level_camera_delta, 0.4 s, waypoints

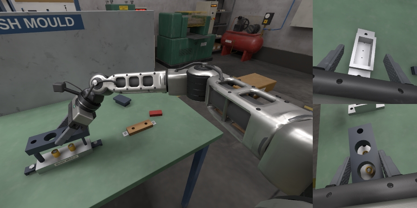R -301 330 296, -67 65 -35, -46 1 89, 56. L -562 366 162, -28 64 71, 93 0 37, 84. Base. Camera 1318, 0 58 81, 100 0 0

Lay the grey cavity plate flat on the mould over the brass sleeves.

R490506493500496501490 L501499499500500500500 B500500500
